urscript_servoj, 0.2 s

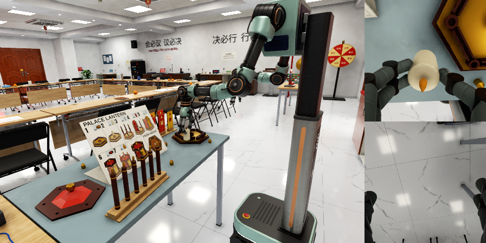R joints 7 14 94 15 -100 -89, 454 -320 924, 0 0 -100, 0 100 0, 126, tips 0 -75 146, 12 74 147, -12 74 147. L joints 8 15 80 14 -89 88, 456 344 861, -1 1 -100, 0 -100 -1, 31, tips 0 24 145, 12 -24 146, -12 -24 146. Torso joints 886. Base. Camera -269 1244 1249, 62 -74 -28, -77 -64 -3
servoj([0.1181, 0.2522, 1.6353, 0.2546, -1.7514, -1.5546]) # right
rq_move(0) # right
set_thumb([0.000, -0.075, 0.146]) # right
set_index([0.012, 0.074, 0.147]) # right
set_middle([-0.012, 0.074, 0.147]) # right
servoj([0.1365, 0.2614, 1.4030, 0.2475, -1.5510, 1.5281]) # left
rq_move(193) # left
set_thumb([0.000, 0.024, 0.145]) # left
set_index([0.012, -0.024, 0.146]) # left
set_middle([-0.012, -0.024, 0.146]) # left
set_torso([0.886])
set_base([0.000, 0.000, 0.0000])

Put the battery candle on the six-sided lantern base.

servoj([0.1175, 0.2534, 1.6358, 0.2565, -1.7510, -1.5542]) # right
servoj([0.2185, 0.1374, 1.3583, 0.1271, -1.5785, 1.5508]) # left
rq_move(224) # left
set_thumb([0.000, 0.002, 0.137]) # left
set_index([0.012, -0.005, 0.140]) # left
set_middle([-0.012, -0.005, 0.140]) # left
set_base([0.000, 0.000, -0.0002])
